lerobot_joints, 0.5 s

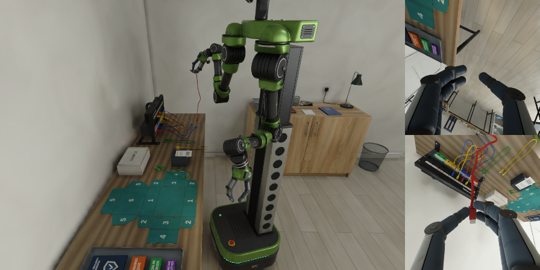R joints 88 24 140 42 -104 -158, 246 -611 1348, 58 -4 -81, -35 89 -29, 6, tips 0 -13 145, 12 10 146, -12 12 147. L joints 33 -23 128 -28 -111 -35, 281 427 992, 33 34 -88, -94 6 -33, 22, tips 0 20 146, 12 -19 147, -12 -19 147. Torso joints 776. Base. Camera 602 1121 1706, -21 -86 -46, -97 24 -1
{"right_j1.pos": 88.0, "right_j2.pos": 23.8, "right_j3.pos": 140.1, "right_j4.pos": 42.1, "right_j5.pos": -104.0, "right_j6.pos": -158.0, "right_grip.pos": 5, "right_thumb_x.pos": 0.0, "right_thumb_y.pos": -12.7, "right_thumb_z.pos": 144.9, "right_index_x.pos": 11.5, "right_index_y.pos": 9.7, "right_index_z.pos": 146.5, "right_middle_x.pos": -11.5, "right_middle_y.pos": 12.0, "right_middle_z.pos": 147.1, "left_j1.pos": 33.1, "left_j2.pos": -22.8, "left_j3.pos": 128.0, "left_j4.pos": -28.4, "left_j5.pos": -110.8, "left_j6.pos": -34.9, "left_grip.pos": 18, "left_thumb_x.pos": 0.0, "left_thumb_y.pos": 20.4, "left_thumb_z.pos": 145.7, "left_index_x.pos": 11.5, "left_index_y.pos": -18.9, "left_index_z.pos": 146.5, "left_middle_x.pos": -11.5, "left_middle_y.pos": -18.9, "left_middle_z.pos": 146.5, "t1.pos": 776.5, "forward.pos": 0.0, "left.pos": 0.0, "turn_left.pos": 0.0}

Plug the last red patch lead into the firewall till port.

{"right_j1.pos": 88.0, "right_j2.pos": 23.8, "right_j3.pos": 140.1, "right_j4.pos": 42.1, "right_j5.pos": -104.0, "right_j6.pos": -158.0, "right_grip.pos": 0, "right_thumb_x.pos": 0.0, "right_thumb_y.pos": 1.8, "right_thumb_z.pos": 138.6, "right_index_x.pos": 11.5, "right_index_y.pos": -2.0, "right_index_z.pos": 141.6, "right_middle_x.pos": -11.5, "right_middle_y.pos": -2.1, "right_middle_z.pos": 141.2, "left_j1.pos": 33.1, "left_j2.pos": -22.8, "left_j3.pos": 128.0, "left_j4.pos": -28.4, "left_j5.pos": -110.8, "left_j6.pos": -34.9, "left_grip.pos": 17, "left_thumb_x.pos": 0.0, "left_thumb_y.pos": 20.0, "left_thumb_z.pos": 145.8, "left_index_x.pos": 11.5, "left_index_y.pos": -18.7, "left_index_z.pos": 146.8, "left_middle_x.pos": -11.5, "left_middle_y.pos": -18.7, "left_middle_z.pos": 146.8, "t1.pos": 776.5, "forward.pos": 0.0, "left.pos": 0.2, "turn_left.pos": 0.0}
